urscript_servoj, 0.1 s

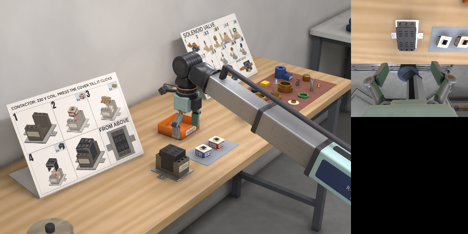R joints 51 106 171 169 0 -106 -7, 534 -598 157, 0 0 -100, -70 -72 0, 96. Torso joints 526. Base. Camera 846 1037 1003, -15 -89 -43, -99 16 2
servoj([0.8902, 1.8472, 0.171, 0.169, -0.0020, -1.8481, -0.1216])
rq_move(0)
set_torso([0.526])
set_base([0.000, 0.000, 0.0000])

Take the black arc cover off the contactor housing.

servoj([0.8777, 1.8007, 0.182, 0.180, -0.0005, -1.7961, -0.0515])
